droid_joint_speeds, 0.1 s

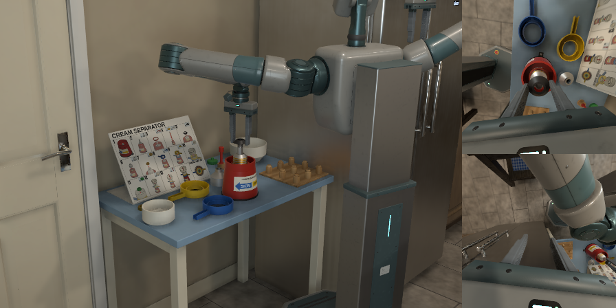R joints 51 135 2 131 154 -108 31, 132 -396 619, 0 0 -100, 0 100 0, 60. L joints 106 56 -120 140 -98 73 -156, 400 264 221, 0 0 -100, 86 50 1, 56. Torso joints 785. Base. Camera -1439 1389 883, 82 -48 -32, -51 -86 0

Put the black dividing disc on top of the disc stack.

[-0.01, 0.00, 0.00, 0.00, 0.00, 0.00, 0.00, 0.53, -0.21, -0.03, -0.06, -0.09, -0.24, -0.08, 0.02, 0.59, 0.000, 0.000, 0.000, 0.00]
